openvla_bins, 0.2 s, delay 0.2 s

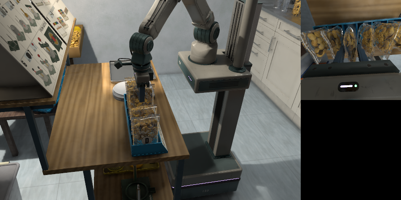R -37 -16 1058, -2 83 55, -16 -55 82, 35. Base. Camera 747, 1 -84 -55

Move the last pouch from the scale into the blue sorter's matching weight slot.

128 142 137 128 128 128 73 128 128 128
